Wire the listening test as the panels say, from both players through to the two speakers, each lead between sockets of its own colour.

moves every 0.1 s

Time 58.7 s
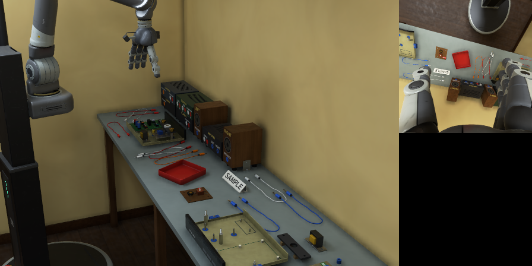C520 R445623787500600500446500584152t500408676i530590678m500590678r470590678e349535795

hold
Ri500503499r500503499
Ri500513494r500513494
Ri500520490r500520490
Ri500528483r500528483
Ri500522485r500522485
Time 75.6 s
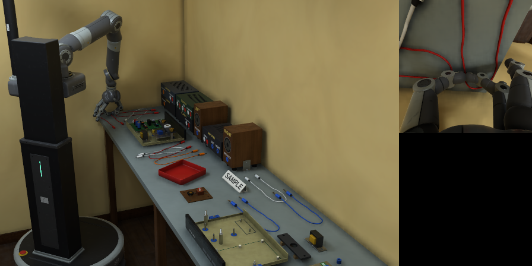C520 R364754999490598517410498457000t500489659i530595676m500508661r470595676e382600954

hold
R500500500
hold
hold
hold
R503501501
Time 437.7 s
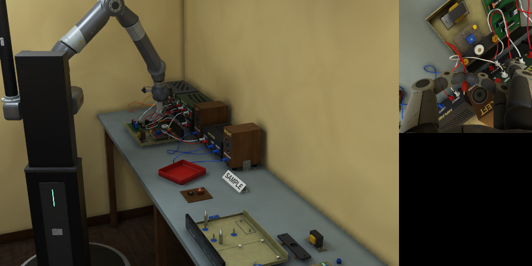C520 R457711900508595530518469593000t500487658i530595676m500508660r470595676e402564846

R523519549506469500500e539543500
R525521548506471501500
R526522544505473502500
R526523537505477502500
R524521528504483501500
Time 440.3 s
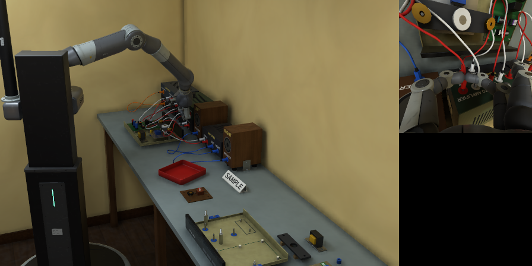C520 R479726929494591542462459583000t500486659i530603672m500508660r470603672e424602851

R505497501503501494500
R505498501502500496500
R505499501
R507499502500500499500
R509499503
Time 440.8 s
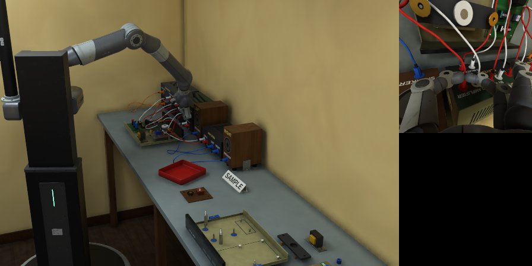C520 R481725930498590544460459582000t500486659i530604672m500508660r470604672e424601850

R510498503
R509498503
R511497503
R513497504
R516497505
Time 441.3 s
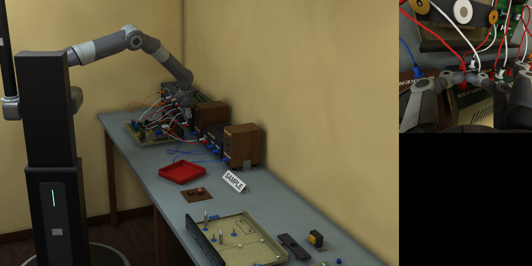C520 R481725930497590543461459582000t500486659i530604672m500509660r470604672e424603851

R518496506i500501499m500495498r500501499
R520496506
R502502501500500500500
hold
hold
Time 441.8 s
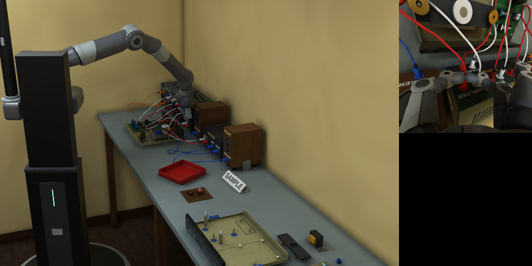C520 R481726930496590543462459583000t500487658i530605671m500509661r470605671e424602850

hold
R502501502
hold
Rt500503498i500501500m500496497r500501500
R500501501t500500498i500507496m500500498r500507497
R498501500t500496499i500515490m500506499r500515490
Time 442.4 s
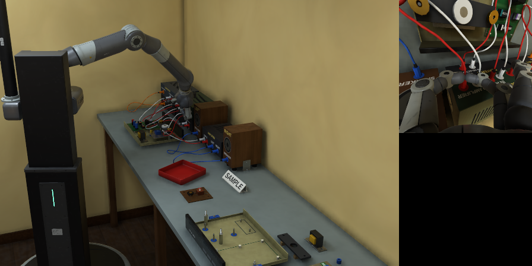C520 R481726930497590543461459583000t500486658i530607670m500509660r470607670e424602851

R497500499t500494500i500517487m500509500r500517487
R497499499t500495500i500512490m500507501
R496497498499500500500t500489501i500507494m500512501r500507494
R491493497498500500500t500485500m500515500
R483484495496500500500
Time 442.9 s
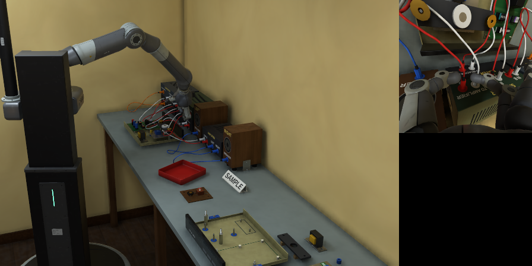C520 R479725929497591542461460583024t500475658i530624657m500523660r470624657e423599850

R476472491493500500500
R467460488489499500500t500496501
R461453486486500500500t500498500
R459450486484500500500
R459452485484500500500
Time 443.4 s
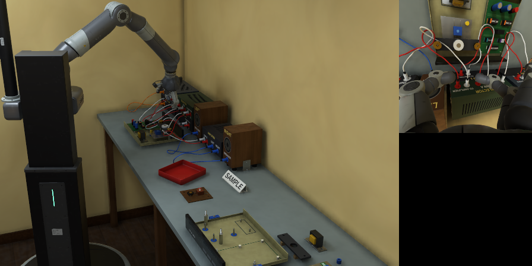C520 R461703922498597523461478589040t500467658i530625656m500531660r470624657e405574856

R462458485486501500500
R467467486488501501500
R472478489491501501500
R479489492494500501500
R487498495
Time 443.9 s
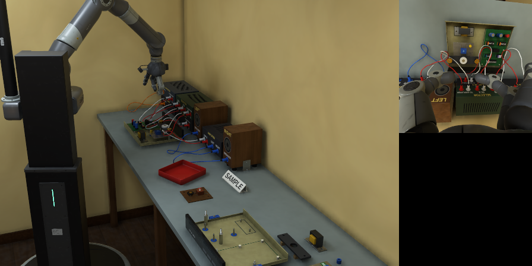C520 R444688915499600506462494592041t500467658i530625656m500531660r470624657e387559858

R493502497
hold
hold
hold
hold
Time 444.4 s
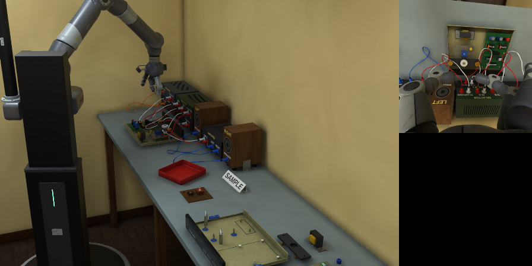C520 R443688914498600505462495592041t500467658i530625656m500531660r470624657e387559858

hold
hold
hold
hold
hold
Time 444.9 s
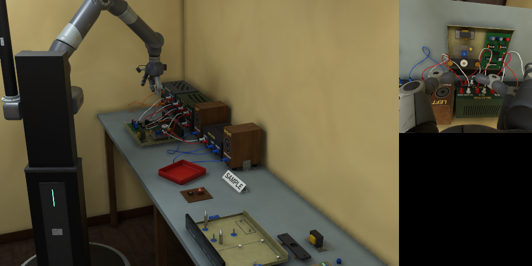C520 R443688914498600505462495592041t500467658i530625656m500531660r470624657e387559858

done
